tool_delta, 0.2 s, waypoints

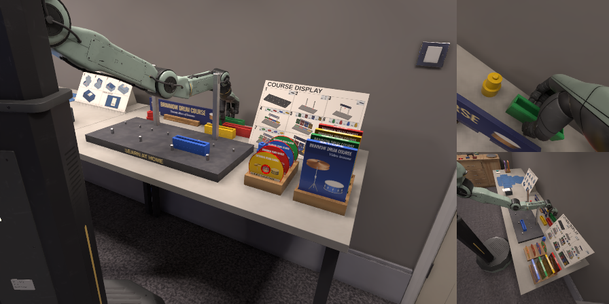R 10 456 1411, -1 100 1, 46 0 89, 40, tips 20 26 149, 31 85 150, 8 85 150, -14 49 79. Base. Camera 485, 2 41 91, 100 -4 0

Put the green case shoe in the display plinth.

R500500500501500501478t500506500i500491500m500495500r500500499 B500500500
